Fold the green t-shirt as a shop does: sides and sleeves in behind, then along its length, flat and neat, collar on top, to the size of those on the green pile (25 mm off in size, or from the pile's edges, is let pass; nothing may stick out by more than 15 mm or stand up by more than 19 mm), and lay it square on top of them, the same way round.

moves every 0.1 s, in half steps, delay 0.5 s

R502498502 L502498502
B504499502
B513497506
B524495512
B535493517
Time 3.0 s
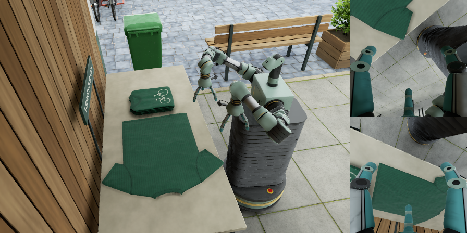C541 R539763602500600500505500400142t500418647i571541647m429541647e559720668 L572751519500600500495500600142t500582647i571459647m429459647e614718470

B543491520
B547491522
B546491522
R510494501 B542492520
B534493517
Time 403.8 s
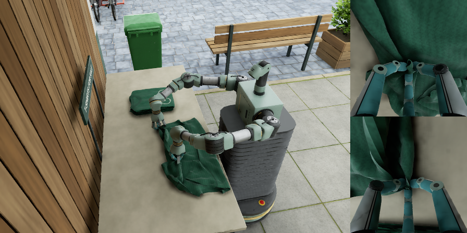C541 R458828596502600499404502526007t500486642i509505641m491504641e514751634 L492826518496600497580505560009t500515643i510494642m490495642e542742474

R504498500t500499500i500501500m499500500 Lt500501501m498498502
Rt500504499i495497498m505497498 Lt500502500i502498501m497498501
Rt500510497i489494495m511493495 L502498498t500502501i503498502m496498502
Rt500514494i483490491m517490491 Lt500503501i504498502m495497502
Rt500514493i483490490m517490490 L502498498i502499501m497498502
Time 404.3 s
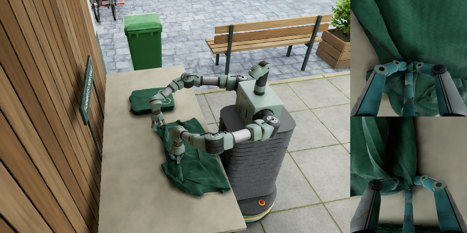C541 R458827596502600499404502526026t500479646i518510646m482511646e514750634 L492826518496600497580505560009t500515645i510494644m490494643e542742474

Rt500511495i487492493m513493493 Lt500497499i496502498m503501499
Rt500507498i491495496m509496496 Lt500492497i491505495m508504496
Rt500505498i493497497m507497497 Lt500490495i488507493m511506494
Rt500507497i491495495m509496495 Lt500491496i488507494m511507494
Ri490495495m510496495 L500498500t500489494i485508491m514508491
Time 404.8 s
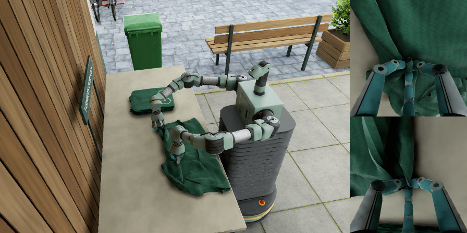C541 R458827596502600499404502526005t500488642i508504641m491504641e514750634 L492826518496600497580505560017t500518646i514492646m487493645e542742474

Rt500510495i487494493m513494493 Lt500486493i482510488m518509488
Rt500517490i479488484m521489485 Lt500481489i476513482m524512482
hold
Rt500519489i477488483m523488483 Lt500481488i475514480m524513481
Rt500519488i476487481m524488482 Lt500480487m525514480
Rt500520488 Li474514479
Rm524487481 L502496498
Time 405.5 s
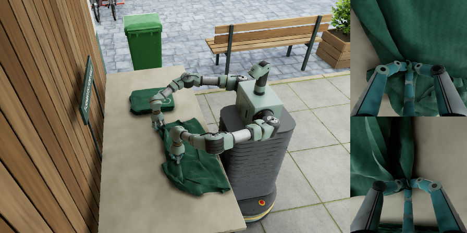C541 R458827596502600499404502526004t500489643i508504642m492504642e514750634 L491826518496600497580505560003t500511644i508496643m492496643e542742474

hold
L500496498
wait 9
L502498498
hold
hold
R502494502 L502492498
R502490502500500502500 L503486494
R502486504 L501478492
R504486504500498504500 L501474490
R504484504 L501472488502500502500
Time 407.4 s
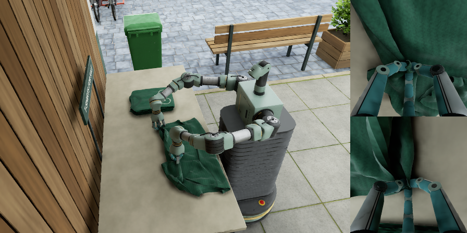C541 R458827596502600499404502526003t500490643i508504642m492504642e514750634 L491826518496600497580505560003t500511644i508496643m492496643e542742474

R504484504500498504500 L502470486
R502484504500498504500 L502470484
R502484504500498504500 L500468482
R499484506500498504500 L498466480502500502500
R499484506502498504500 L497464477
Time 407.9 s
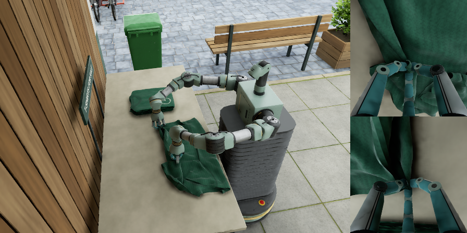C541 R458826596501600499403501526003t500490643i508504642m492504642e514750635 L491824516496600497580505560003t500511644i508496643m492496643e543741474

R499484506502498504500 L495462475
R499484506501498506500 L495462473
R499486508499498506500 L493462471502500502500
R499488508499498506500 L491462469500500504500
R497488508 L488458462499500506500
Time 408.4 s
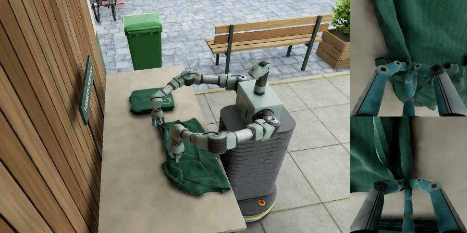C541 R457823597498600499403499525003t500490643i508504642m492504642e515748638 L490818513494600498580506560003t500511644i508496643m492496643e545737471

R495488508500496504500 L485456456499500508500
R493488507499496506500 L482454450499500508500
R493488509 L478452445499500508500
R491488509499498506500 L472450441499500508500
R489490509499498506500 L469452436497500508500
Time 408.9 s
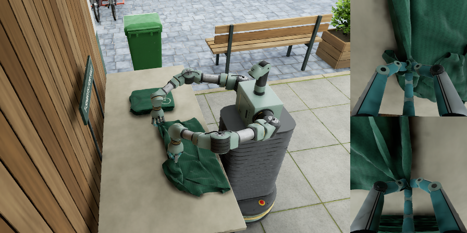C541 R456821598495600499403495523003t500490643i508504642m492504642e515746640 L488811508493600499580507560003t500511644i508496643m492496643e547734468

R489490509499496506500 L465452436497500508500
R487492509499496506500 L463456435497500510500
R487492509499496506500 L461462437499500510500
R487494509499498506500 L461468439497500510500i474514479
R489496509499498506500 L460476443497500510500
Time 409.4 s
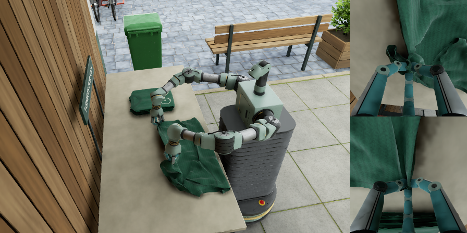C541 R454819600492600499403492521003t500490643i508504642m492504642e516745641 L484802497488599498579511560003t500511644i508496643m492496643e551730464

R489496511499498506500i475487481 L461484449497500510500
R489498511501498506500 L463490454497498512500
R487500513501498506500 L465494458496498514500
R487500511501498506500t500520487m525487481 L465496458496498514500m525513479
R488502513501498506500i475487480 L467496458496498514500
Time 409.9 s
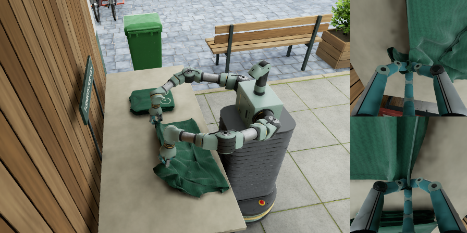C541 R451818600488599498402489519003t500490643i508504642m492503642e516745642 L475795486482598497579516559003t500511644i508496643m492497643e553728463

R488502513501498506500 L466496460496498516500
R488502515501500506500 L468496460496498516500
R488502517501500506500 L468498460494498515500
R488504517501500506500 L470498460494498513500
R488504517501500506500 L470498462494498513500
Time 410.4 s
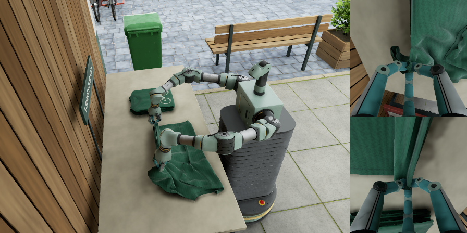C541 R449818600484599496403485517003t500489644i508503642m492503642e516745642 L467794478475597496577522559003t500511644i508497643m492497643e551730464

R488506519501500506500 L472498465496498514500
R490506519503500506500 L472498465496498514500
R490508519 L474498465495498511500m525512480
R490508519504500504500 L476496467495496511500
R492508521502500504500 L477496469495496511500
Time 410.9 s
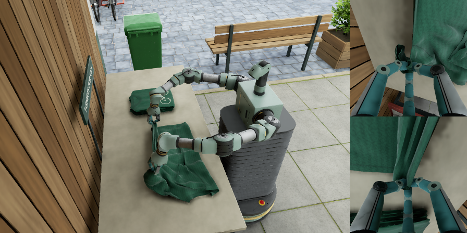C541 R446818600481598495403482516003t500489644i508503642m492503642e516746642 L460794473466594495575530559003t500512644i509498643m492498643e550733464

R492508521502500504500 L479498469495496509500
R493508523504500504500 L481498470495496509500
R494508521504500504500 L483496472495498509500
R494508521 L485496472t500477486
R496506522 L491496475495498508500
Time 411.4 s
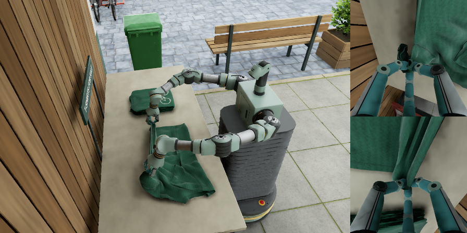C541 R444818599477597495404478515003t500489644i508503643m492503642e515746641 L454795470460591495572535559003t500512644i509499643m493499643e549736465

hold
hold
L504494478498496502500
hold
hold
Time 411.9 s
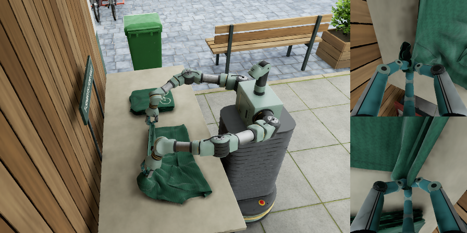C541 R442819599475597494404476515003t500489644i508503643m492503642e515747641 L449795469455589494570540559004t500513644i510499643m493499643e547738467

hold
hold
hold
R502504520 L506494483
R502504518 L505494489
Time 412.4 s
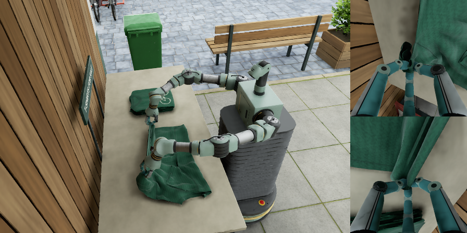C541 R442819599475597494404476515003t500489644i508503643m492503642e515747641 L449795469454589494570540559004t500513645i510500643m493499643e547739467

R502504514 L502494496
R503504510 L502492502
R503504508 L503494506
R504504504 L503494510
R506504503 L503494512
R506502501 L502494514
R506502501 L503494512
L503496512
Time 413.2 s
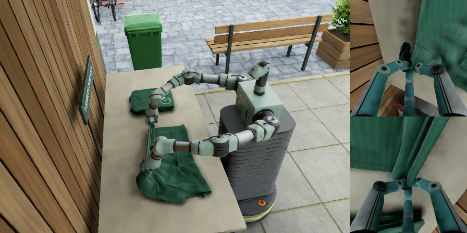C541 R442819599475597494404476515003t500489644i508503643m492503642e515747640 L448795470454589494570540559003t500513644i510499643m493499643e546739468

R504500504
hold
R503500506
hold
hold
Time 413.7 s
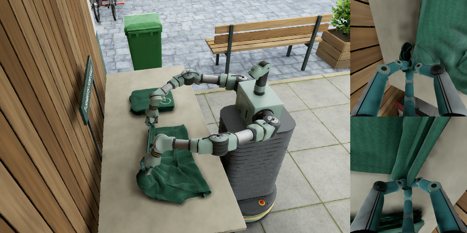C541 R442819597475597495404476515003t500489644i508503642m492503642e515748639 L448795474454588493569541560003t500513644i510499643m493499643e546738469

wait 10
R502498504 L504494500498500500500
R500496502500500502500 L504490502
R498492500 L505486509498500498500
R496490500 L505484511498502496500
R496488498502502502500 L507482513
R494486495 L506482515498502496500
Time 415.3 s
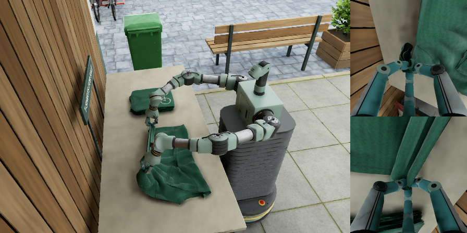C541 R442819597475597495404476515003t500489644i508503642m492503642e515748639 L448795476454588493569541559003t500512644i510499643m493499643e546737469

R495484493502500504500 L508480515498502496500
R493484493500500504500 L510478515498502496500
R493482493 L512478515498502496500
R495480493 L515476514499504494500
R495478493500500502500 L517476514
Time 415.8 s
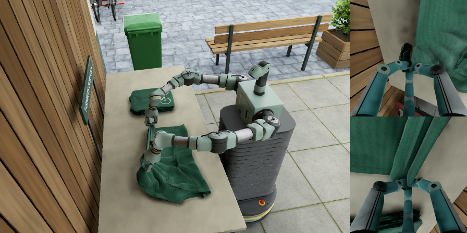C541 R441818596474596495404475515003t500489644i508503642m492503642e515747638 L448793478456589493571540558003t500512644i510499643m493498643e545736471

R494478495500500504500 L517476512500502496500
R494478497 L519478514500502496500
R496478498500500504500 L519478512498502496500
R496478498500500504500 L519478512498502496500
R496478496 L521478510498502496500
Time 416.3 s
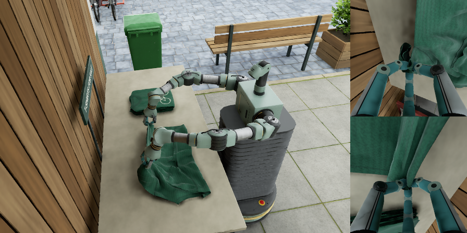C541 R439815594472596495405473515003t500489644i508503642m492503642e514746636 L450790480459591493573538557003t500512644i510499643m493498643e545734473

R496478498500500504500 L519480508500502496500
R498480498 L519482506500502496500
R500482500 L518484504
R500484500500500502500 L518484504500502498500
hold
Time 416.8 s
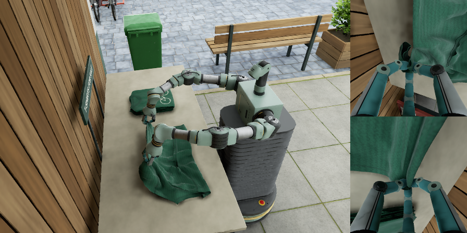C541 R437811593470595495406471515003t500489644i508503642m492503642e514744635 L452786483461592493575536555003t500512644i510498643m494498643e545730473

hold
hold
hold
hold
hold
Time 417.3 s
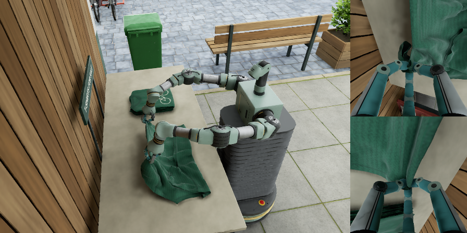C541 R436808593468595495406469515003t500489644i508503642m492503642e515743634 L455783484463593494576535555003t500512644i510498643m494498643e547728472

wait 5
L506496501
hold
R502498500 L504498500
R500500500 L496502502
R496504500500500502500 L490508501
R492508499 L486512502500500502500
R490510499 L486514502
R490510499500500502500 L486514500
R490510499500500504500 L486514500
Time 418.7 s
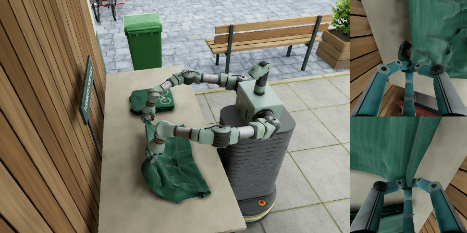C541 R436807593468595495406469515003t500489644i508503642m492503642e515743634 L456782484463593494577534554003t500512644i510498643m494498643e547727471

R492510499 L486516502498500502500
R492512499500500504500 L485518504
R494512499500500504500 L488518503500500504500
R494512499500500504500 L490518503
R496512500500500504500 L492518503500500504500
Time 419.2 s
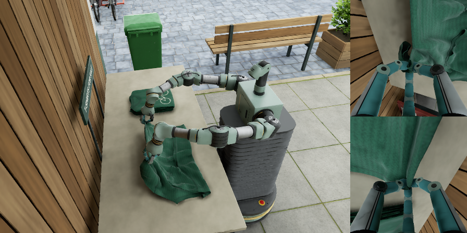C541 R434809592467594494406469515003t500489644i508503642m492503642e514745632 L453785484463593494576535554003t500512644i510498643m494498643e545729474

R498512500500500504500 L495518506i472512478
R500514500 L499518506
R504514500 L503518506500500500500
R508514503 L507516509500502498500
R510514503500500498500 L511514509500502496500
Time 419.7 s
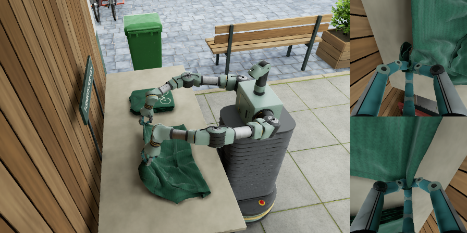C541 R431812592465594494407466515003t500489644i508503642m492503642e514747630 L450789484461592493576536554003t500512644i510498643m494498643e543733477

R512514503 L517512510499504494500
R514514504500500496500 L523512509499504492500
R518512502 L527514509499504492500
R518510504500500496500 L529516509501504492500
R518510502500500496500 L531518510501504490500
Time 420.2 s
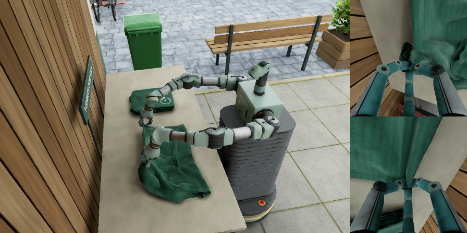C541 R431815592464593494408465515003t500489644i508503642m492503642e514749630 L448793485461592493576536554003t500512644i510498643m494498643e542735477

R518508502500500496500 L533520510501506490500
R516508502500500496500 L537524508499506488500
R516506504500500496500 L541526509499508488500
R516506504501500494500 L545528509499508488500
R518506504 L547530511499508488500
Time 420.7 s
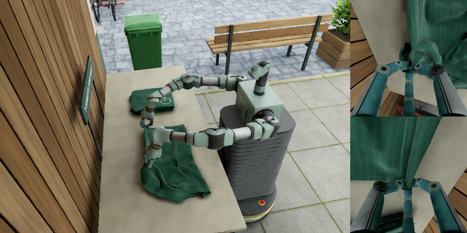C541 R433818592466594494407467516003t500489644i508503642m492503642e514750631 L452796487465593494579533552002t500512644i510498643m494498643e542736476

R518506502501500494500 L549532512499508488500
R516504502 L549532510502508486500
R516504502500500496500 L549532510502508486500
R516504504502500496500 L547532509501508488500
R516504504502500496500 L545532509499508488500
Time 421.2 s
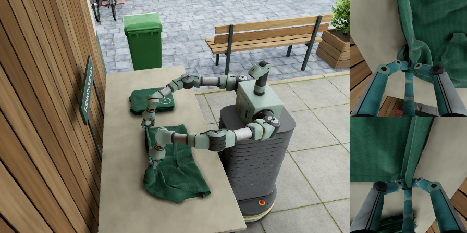C541 R435821593469595494406470515003t500489644i508503642m492503642e514751632 L459802489472596495583527548003t500512644i509498643m494498643e544736473

R516504504501500494500 L543530509499508490500
R516504502 L541530509501506490500
R514504504501500494500 L539528508501506490500
R514504502 L538528506501506492500
R514502502500500496500 L538526506501506492500
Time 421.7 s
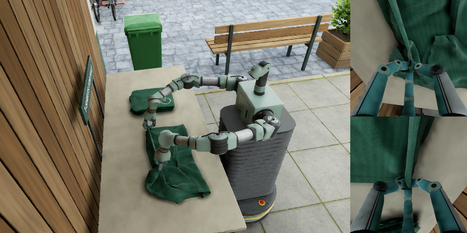C541 R438822593472596495405473515003t500489644i508503642m492503642e514751633 L468808491480598497588519544002t500512644i509498643m494498643e546737469

R514502502500500496500 L536526506501506492500
R514502504500500496500 L533524508501506492500
R512502503500500496500 L532524506501504492500
R512502503500500496500 L530522505501504494500
R512502503 L528520505501504494500
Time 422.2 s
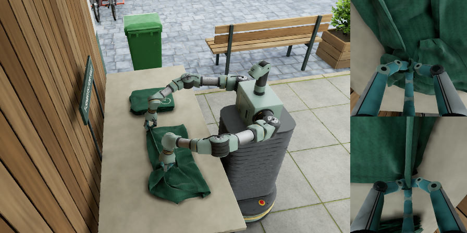C541 R440824593475597496404476515003t500489644i508503642m492503642e514751633 L476815492487599498591513539002t500512644i509498643m494498643e547739467

R512502501502500496500 L526518505501504494500
R512502501 L524516505501504494500
Rt500519489i477488483m523488483 L520514504t500480488i475511482m522511483
Rt500517490i479489485m521490485 L516508504t500484491i479509486m518509487
R506496503t500516491i480490486m520490486 Lt500485492i480508488m517508489
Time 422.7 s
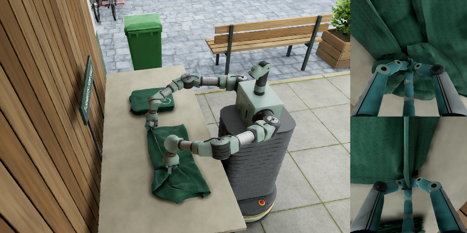C541 R442825594478597496403479515003t500489644i508503642m492503642e514751633 L482820493491600499593508536002t500512644i509498643m494498643e548741464

R504494502t500509495i487494493m512494493 Lt500491495i487504493m509504494
Rt500499500i500501500m500501500 Lt500501500i499497500m498497501
Rt500493503i507505504m493506504 Lt500506502i506493503m491493504
R504496500t500492503i508506504m492507504 Lt500507502i507493503m490493504
Rt500493502i508506503m492506503 Lt500506502i507494503m491494503
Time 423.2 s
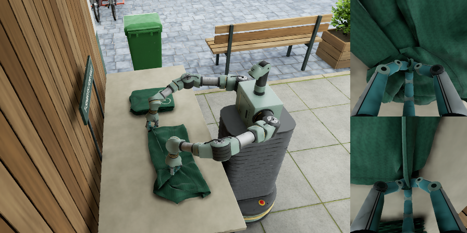C541 R443825594479598497403480515003t500490644i508503643m492503643e514751633 L486824494495600499594505534003t500512644i509498643m494498643e549742463

Rt500493500i507505501m493504501 Lt500506501i507496501m493496501
R504496500t500495500i505503500
L502496500t500503500
Li501500500
R504496500t500497500i503501500m497502500 Lt500503500i503498500m497498500
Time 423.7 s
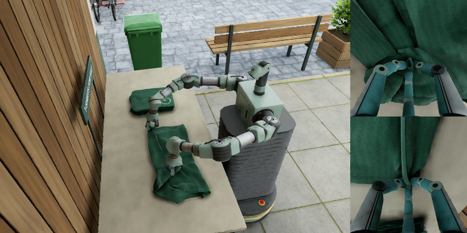C541 R443825594479598497403480515015t500484646i513507646m487507646e514751634 L486824494495600499594505534015t500517646i513492646m487493646e549742463

Rt500497500
Ri502501500
R504496500
Rt500498500i502501500m498501500 Lt500502500i501499500m499499500
Rt500498500
Ri501501500
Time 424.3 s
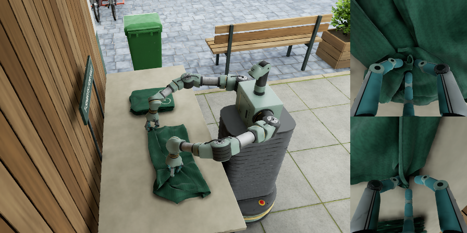C541 R443825594479598497403480515031t500477647i520512647m480512647e514751634 L486824494495600499594505534030t500523647i520488647m480488647e549742463

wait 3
R504488500t500499500 L502488500t500501500i501500500m499500500
R504480500t500498500i501501500m499500500 L504480500
R504470502 L504472500
R506466503 L506468503t500502500i501499500m499499500
R506462503i501500500 L506464503
R508462501t500499500i501501500m499501500 L506460503i502499500m498499500
R508460501 L508460501
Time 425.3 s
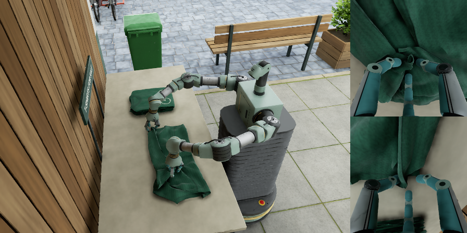C541 R443824594479598497403480515038t500473646i523514647m476514647e514751634 L486823494495600499594505534038t500527647i524486647m477486647e549742463

R510458501t500497500i502501500m498502500 L508458501t500502499i502499499m498499499
R510458501498506500500t500498500m498501500 L510458501500494500500
R512456503498512498500t500496500i504502500m496502500 L510456501500488500500t500503500i502499500m498499500
R512456503496524498500 L510456501500476500500t500503500i503498500m497498500
R514456502496532496500t500496500i504502500m497502500 L512454499502466500500t500504500i504497500m496498500
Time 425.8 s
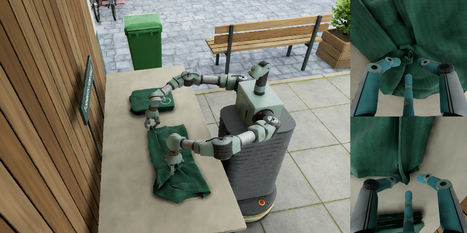C541 R444818594479598497403480515042t500471646i525515647m475514647e514747635 L487817494495600499594505534042t500529647i525485647m475485647e550738463

R518456502496538496500t500497500m497502500 L514456498502458500500t500504500i504498500m496498500
R520454502494540495500t500496500i503502500m497502500 L517454496502454500500t500504500i504498500m496498500
R522454502494542495500t500496500i503502500m496502500 L517454492502452500500t500504500i504498500m496498500
R524454505494544495500i503502500 L519452490502450500500t500504500i504498500m496498500
R528454503494546495500t500496500i504502500m496502500 L521452488502450500500t500504500i504498500m496498500
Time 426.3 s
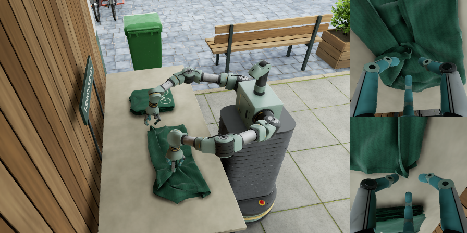C541 R445810594480598497404481522050t500467646i529517647m471517647e515742636 L488809494495600499591505541049t500533647i528484646m472484647e552733462

R530454503494546495500i504502500 L522452486502450500500t500504500i503498500m497498500
R532456504494546495500t500495500i505502500m496503500 L524454485504450500500t500504500i504498500m496497500
R534456504495546493500i503502500 L526454481504448500500t500504500i503498500
R536458504495546493500t500495500i504503500m495503500 L529456479504448500500t500505500i504497500m496497500
R538458504495546493500i503502500 L529456477502450500500i504498500m496498500
